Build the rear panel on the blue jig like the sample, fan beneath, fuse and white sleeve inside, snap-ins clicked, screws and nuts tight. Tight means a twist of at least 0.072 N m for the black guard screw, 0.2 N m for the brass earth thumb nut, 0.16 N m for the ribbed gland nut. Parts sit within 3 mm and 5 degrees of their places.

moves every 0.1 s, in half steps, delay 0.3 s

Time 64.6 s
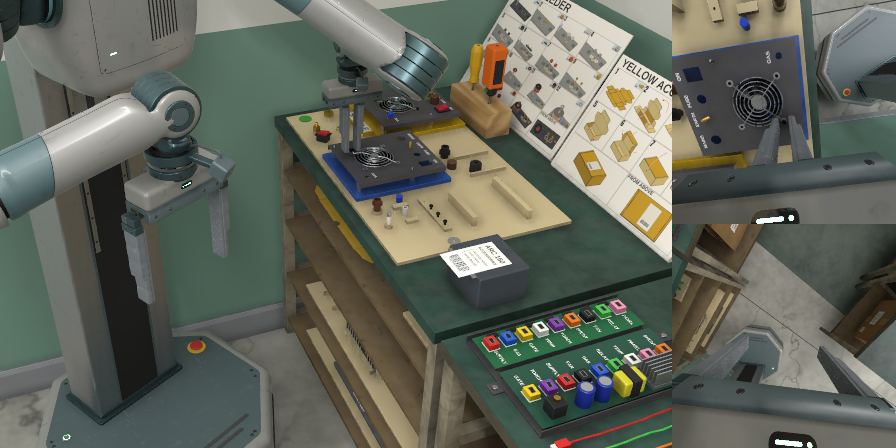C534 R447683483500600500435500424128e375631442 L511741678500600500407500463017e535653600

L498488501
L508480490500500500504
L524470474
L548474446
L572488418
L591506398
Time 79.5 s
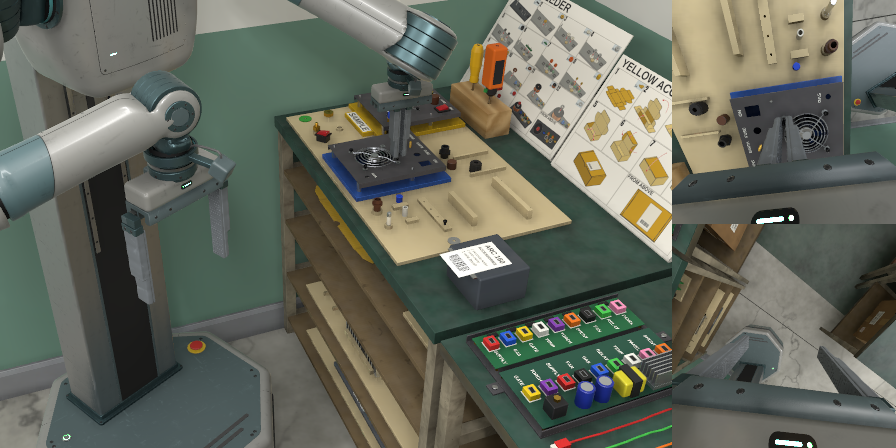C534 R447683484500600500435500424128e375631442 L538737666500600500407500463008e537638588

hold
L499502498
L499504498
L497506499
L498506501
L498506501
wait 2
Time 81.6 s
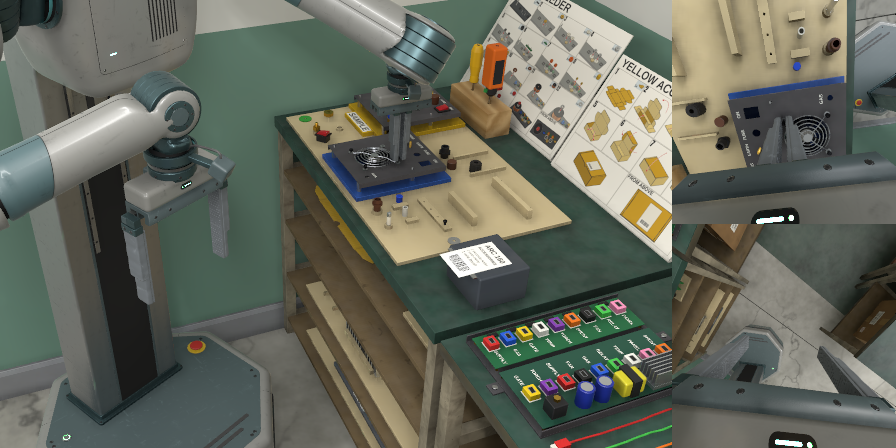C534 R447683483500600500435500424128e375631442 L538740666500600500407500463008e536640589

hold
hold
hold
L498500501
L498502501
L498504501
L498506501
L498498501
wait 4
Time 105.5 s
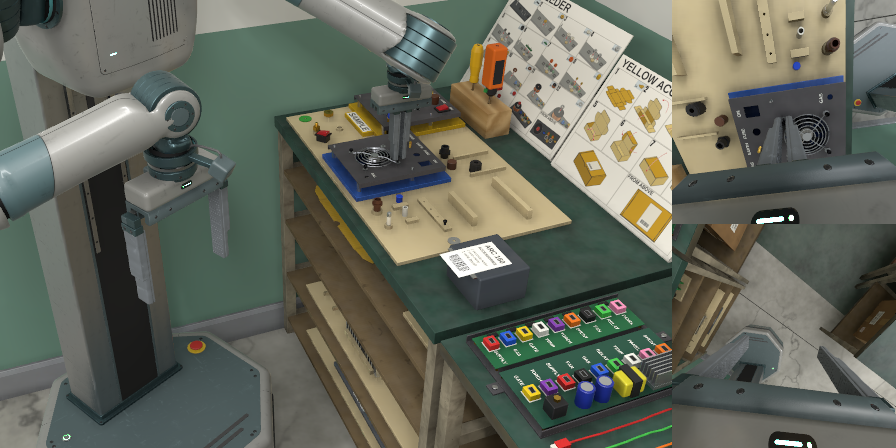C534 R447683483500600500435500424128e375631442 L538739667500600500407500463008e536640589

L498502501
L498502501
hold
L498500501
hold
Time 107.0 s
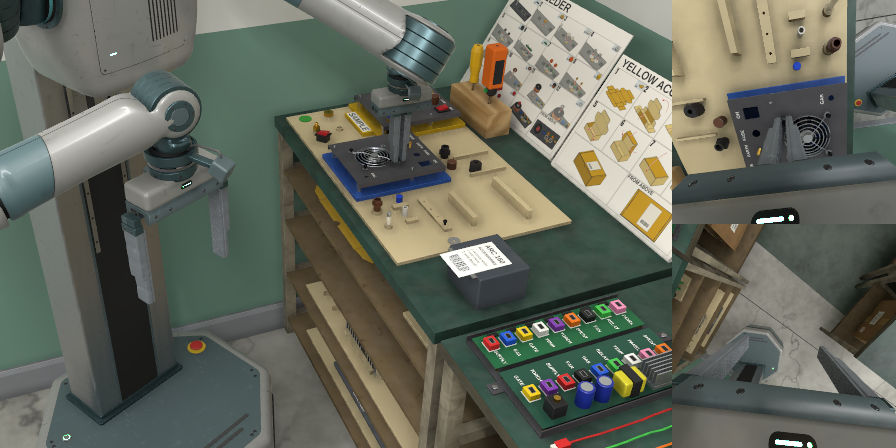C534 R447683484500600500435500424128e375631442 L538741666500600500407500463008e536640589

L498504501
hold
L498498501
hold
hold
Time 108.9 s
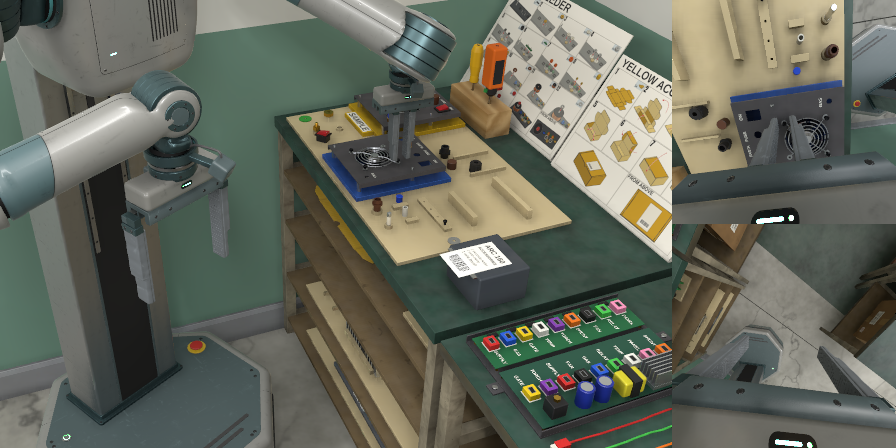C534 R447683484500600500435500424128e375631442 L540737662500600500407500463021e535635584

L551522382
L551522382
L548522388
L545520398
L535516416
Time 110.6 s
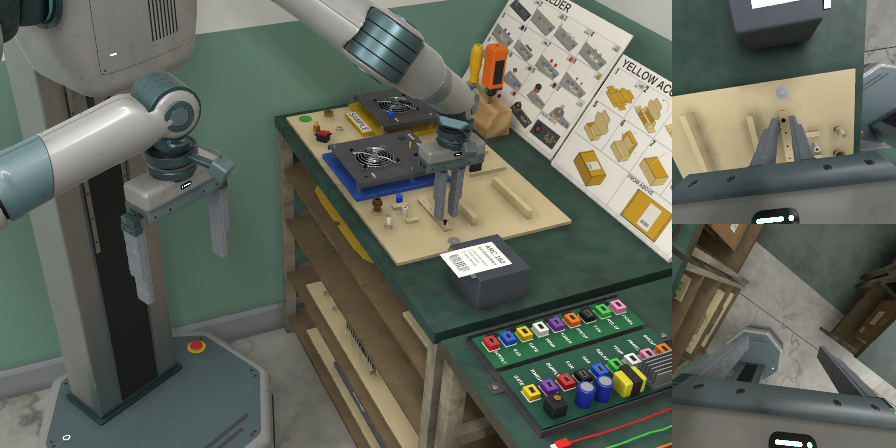C534 R447683483500600500435500424128e375631442 L560745615500600500407500463021e519627561

L501514504
L501520504e506510508
L499518503
L498512501
hold
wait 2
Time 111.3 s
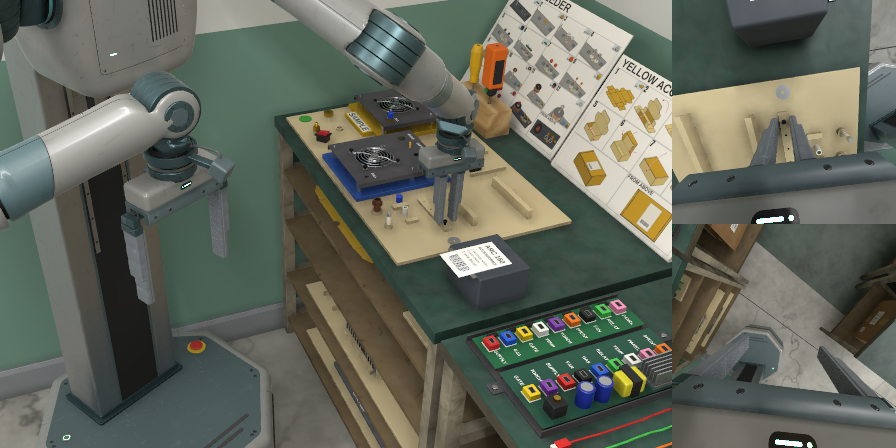C534 R447683483500600500435500424128e375631442 L560749615500600500407500463021e520629562

L499498503500500500486
hold
hold
hold
hold
L498500501500500500497
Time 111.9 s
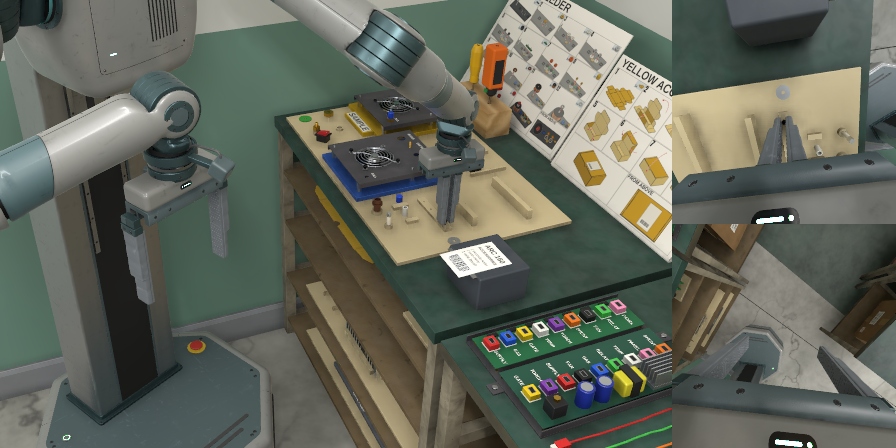C534 R447683483500600500435500424128e375631442 L560749615500600500407500463008e520629563

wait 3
L499488503
L499474506
L491456523
L479450548
L463454585
L449466618
L441474638
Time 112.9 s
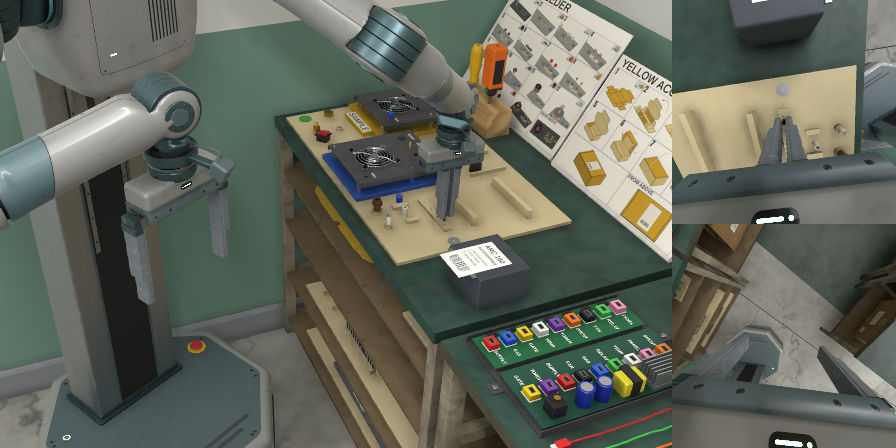C534 R447683483500600500435500424128e375631442 L559743618500600500407500463008e521625562

L440478644
L439478642
L439480642
L437482643
L439484642
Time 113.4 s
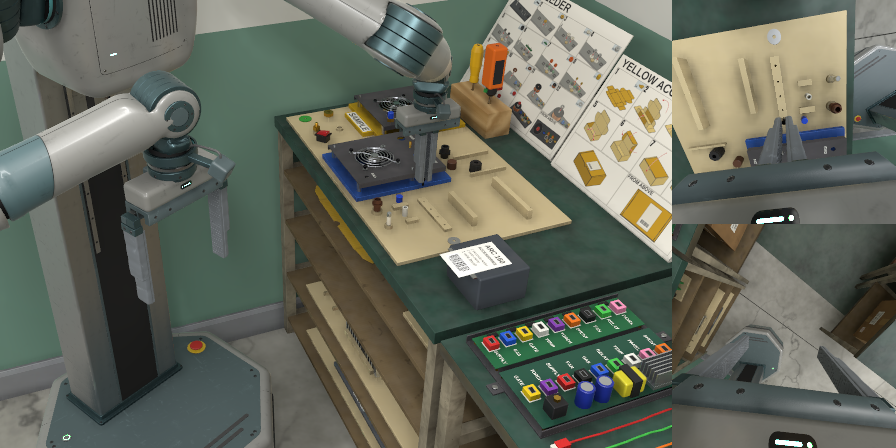C534 R447683483500600500435500424128e375631442 L547737646500600500407500463008e530630574

L442490636
L447496622
L454504601
L465510577
L479516548
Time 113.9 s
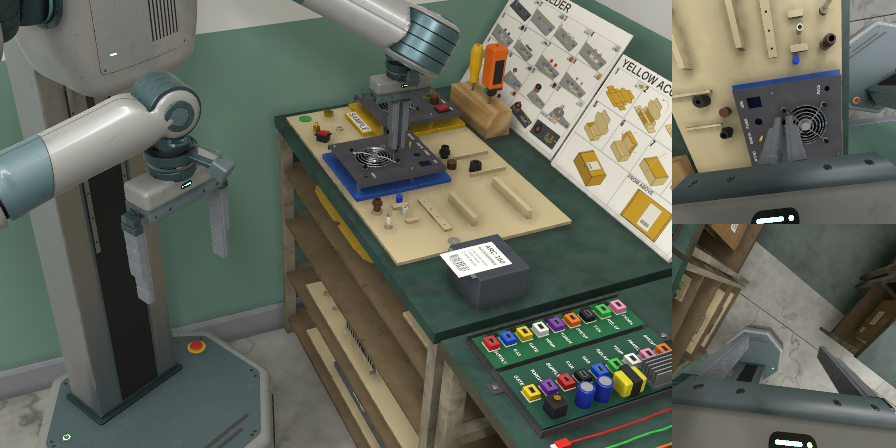C534 R447683484500600500435500424128e375631442 L535734675500600500407500463008e540640596

L490516524
L496512508
hold
hold
hold
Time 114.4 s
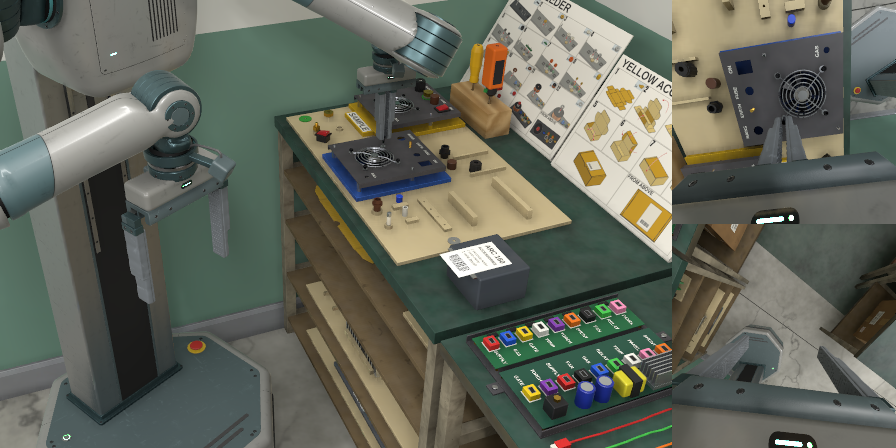C534 R447683484500600500435500424128e375631442 L530737686500600500407500463008e542645606

hold
L498498501
hold
L497498499
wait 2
L499500498
L499504498
L499506498
L498508501
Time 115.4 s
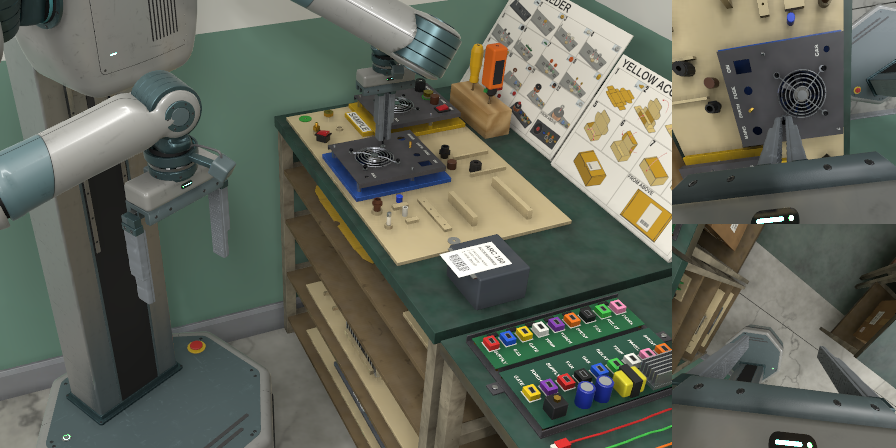C534 R447683484500600500435500424128e375631442 L530737686500600500407500463008e541646606

hold
L498502501
hold
hold
hold
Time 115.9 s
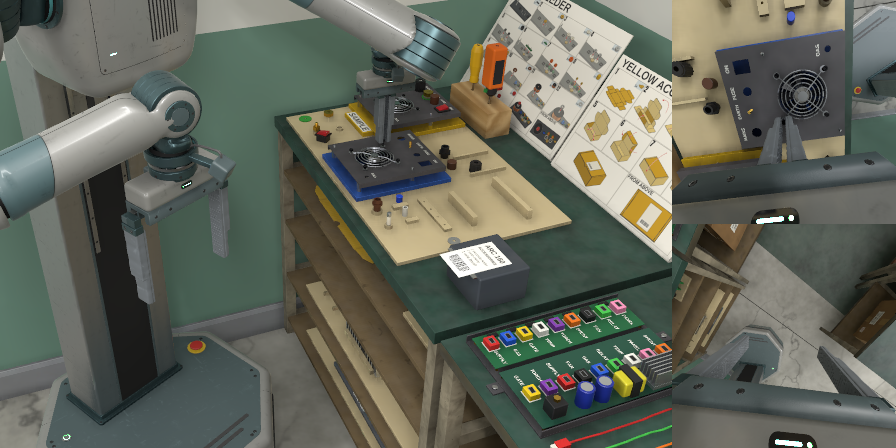C534 R447683484500600500435500424128e375631442 L530739685500600500407500463008e541646606

L498500501
L500502500
L498506501
L498508501
L498508501
hold
L498504501
hold
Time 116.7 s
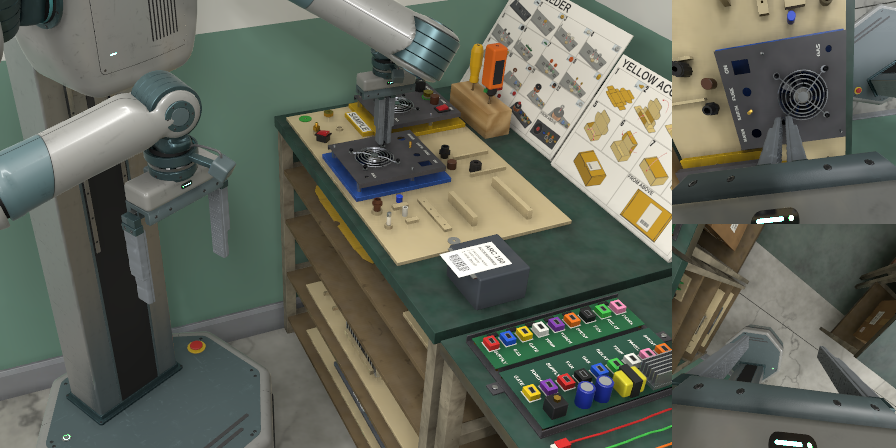C534 R447683484500600500435500424128e375631442 L530740685500600500407500463008e541647606

L498504501
L498498501
hold
hold
hold
hold
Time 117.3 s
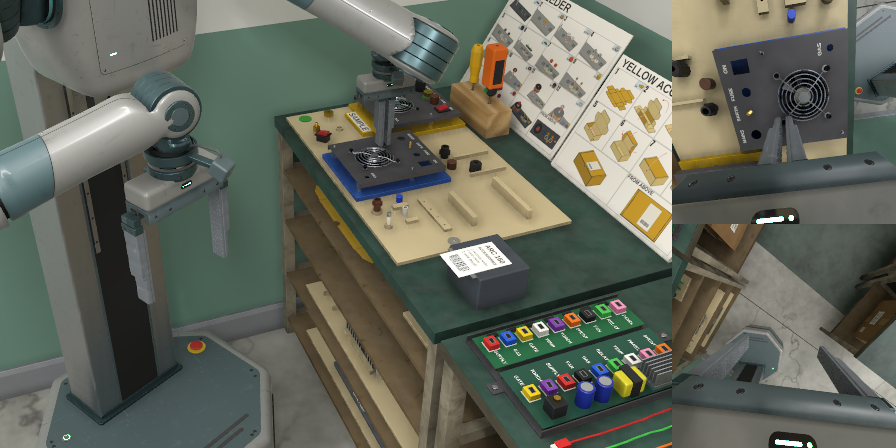C534 R447683484500600500435500424128e375631442 L530741685500600500407500463008e541647606

hold
L498498501500500500509
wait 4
L498492501
L497486502500500500529
L484474516
L467470534
L443478562
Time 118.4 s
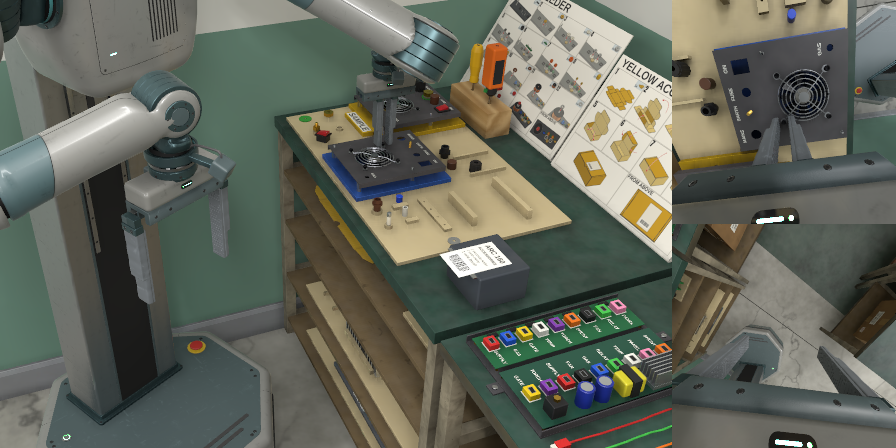C534 R447683484500600500435500424128e375631442 L530740685500600500407500463019e541647606

L423496586
L409510602
L406516607
L406516607
L404516605
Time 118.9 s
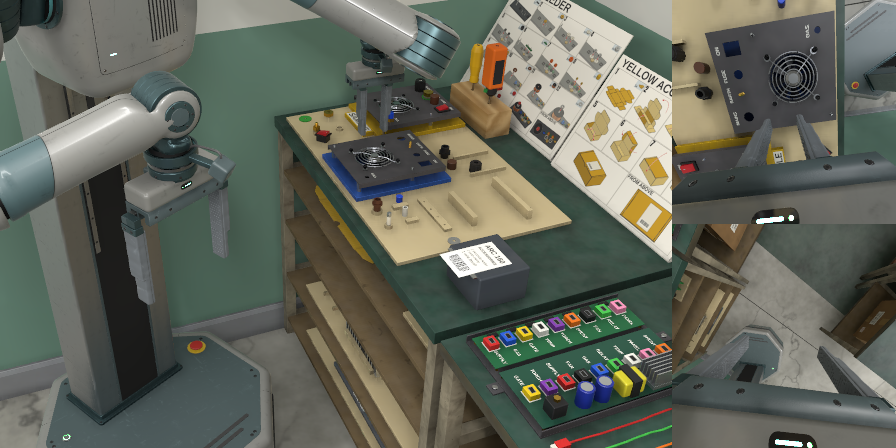C534 R447683483500600500435500424128e375631442 L520737696500600500407500463046e542652620

L403514604
L404516605
L410518599
L419522591
L432524575
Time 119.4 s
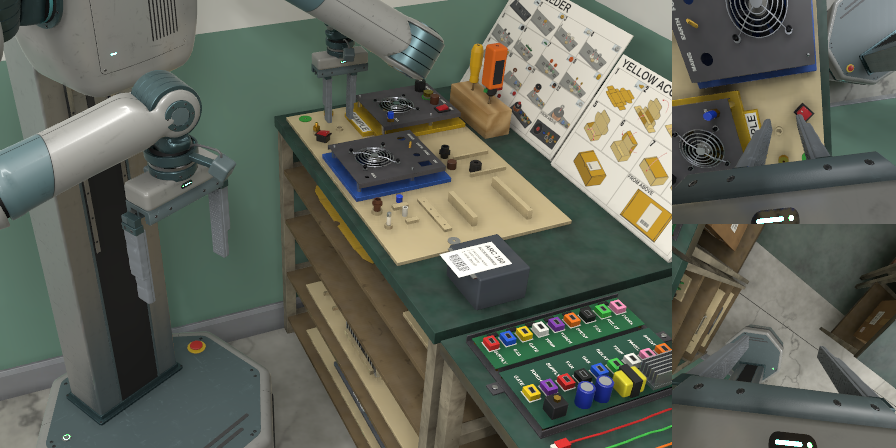C534 R447683484500600500435500424128e375631442 L500741719500600500407500463046e536664647

L445524558502500499500e452540554
L462518540e456542527
L475512524e462540508
L488504511e478524500
hold
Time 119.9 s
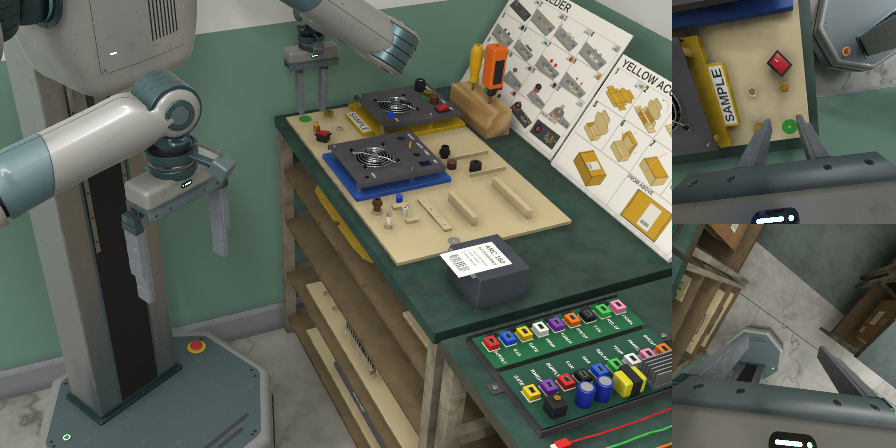C534 R447683484500600500435500424128e375631442 L485746736500600500407500463046e526672665

hold
hold
hold
L496516501e484520491
L496530501e469538482
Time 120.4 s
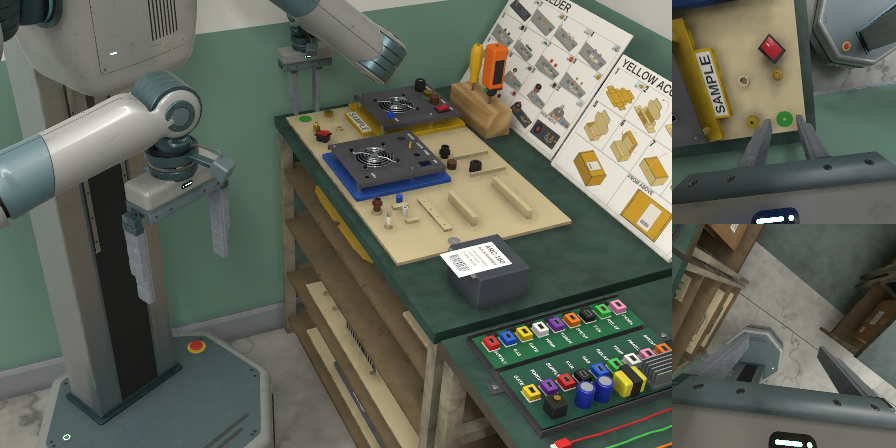C534 R447683484500600500435500424128e375631442 L483747738500600500407500463046e523675665

L496534501e462544480
L497524502e470534484
L498512501e483518490
hold
hold
hold
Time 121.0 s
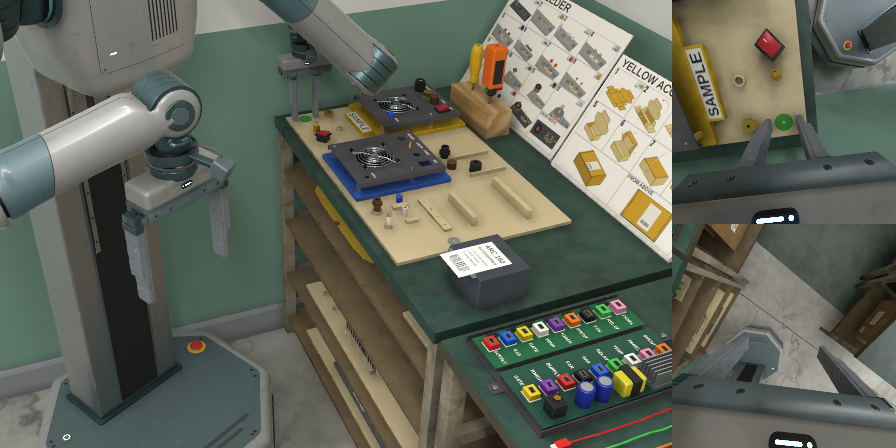C534 R447683484500600500435500424128e375631442 L482752739500600500407500463046e517682662

L500500500500500500481
hold
hold
hold
hold
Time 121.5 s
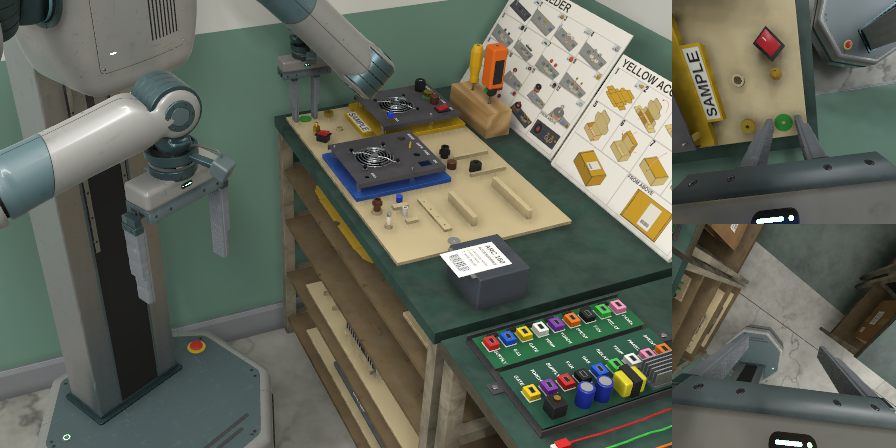C534 R447683484500600500435500424128e375631442 L483752739500600500407500463033e517682662

L498500501500500500492
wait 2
L498494501
L501486497
L514470486
L533458470
L562458446
L585466426
L601474410
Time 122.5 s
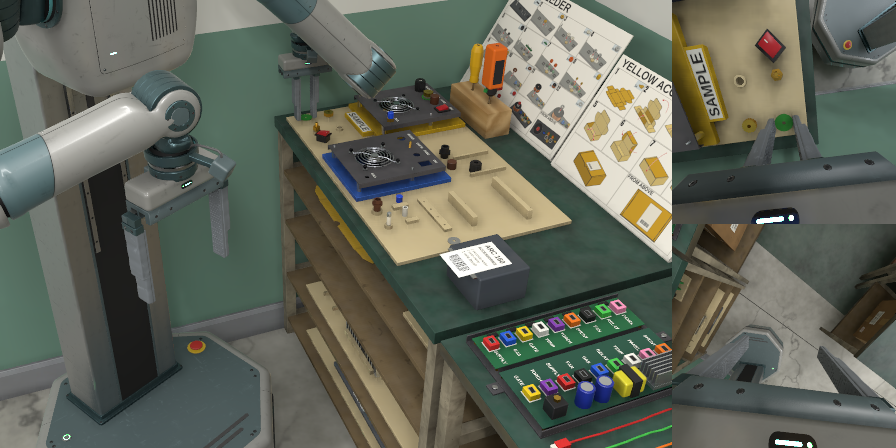C534 R447683484500600500435500424128e375631442 L484750737500600500407500463033e520681659

L606476407
L609476408
L609476408
L607476409499500498500
L607476409
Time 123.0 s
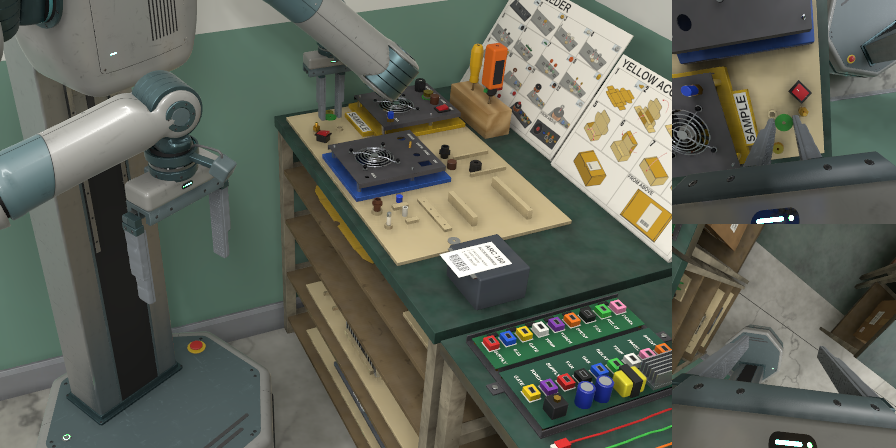C534 R448683483500600500435500424128e375631442 L503743721499600500407500463033e531672638

L607476409
L607476409
L602478412
L592482421
L575490435
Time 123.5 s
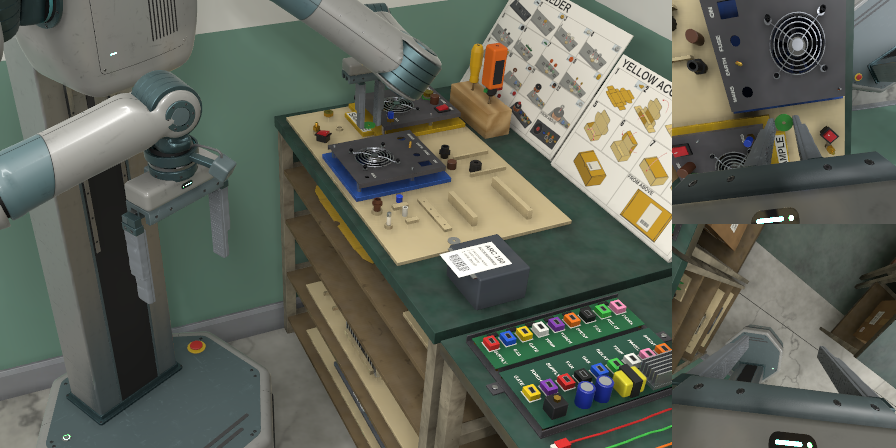C534 R447683484500600500435500424128e375631442 L527738701500600500407500463032e537659615

L559498451
L535508469
L517512486
L504510495
hold
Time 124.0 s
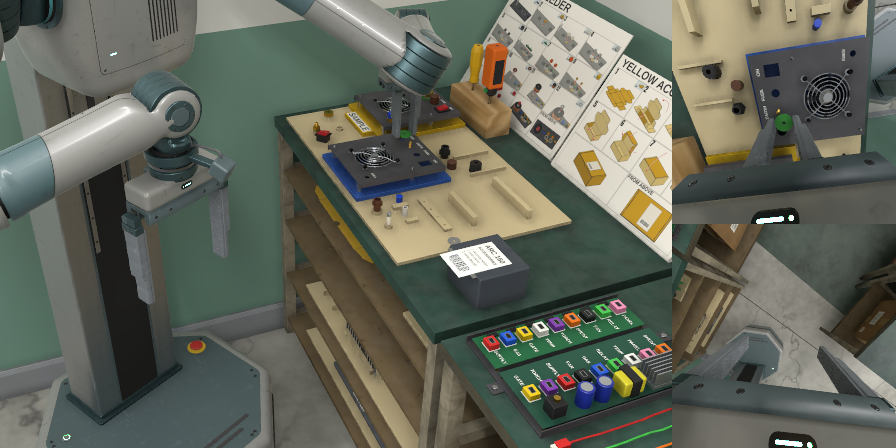C534 R447683483500600500435500424128e375631442 L545735686500600500407500463032e537652603

hold
hold
L498502501
L498504501
L498508501
L498508501
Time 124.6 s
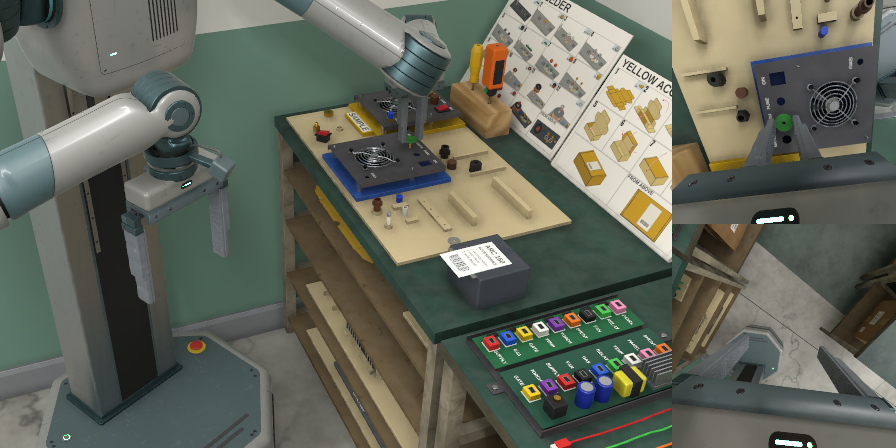C534 R447683484500600500435500424128e375631442 L546737684500600500407500463032e537652602

hold
hold
hold
L498500501
L498504501
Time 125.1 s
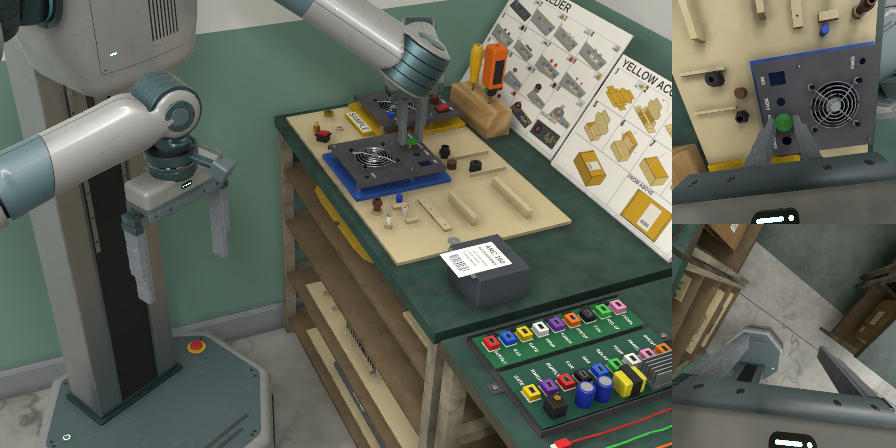C534 R447683484500600500435500424128e375631442 L546739684500600500407500463032e537653603

L498508501
L498512501
L498512501
L498512501
L500508500
L500506500
